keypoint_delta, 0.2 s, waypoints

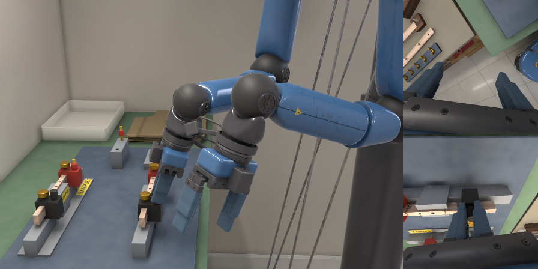R -92 485 882, -32 95 -3, 14 1 -99, 14. L 6 409 651, -35 93 -15, 70 36 62, 94. Base. Camera 597, 0 36 93, 100 0 0

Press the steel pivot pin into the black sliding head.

R500494501500501515504500483 L501499500499501501499501501 B500500500
